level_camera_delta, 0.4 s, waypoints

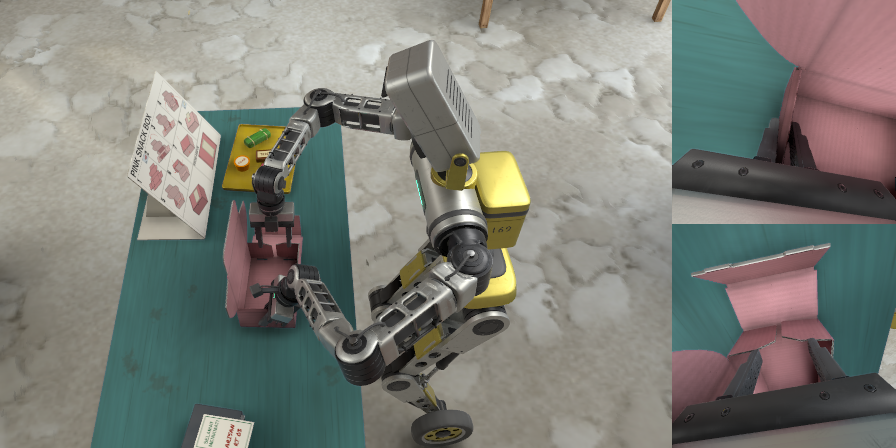R -176 1338 1010, -1 99 -16, 100 1 2, 64. L -193 1385 808, -51 86 1, 2 0 100, 16. Base. Camera 1422, -1 78 62, 100 1 0

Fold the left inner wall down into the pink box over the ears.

R501514500500500499501 L500508494499499498492 B500500500
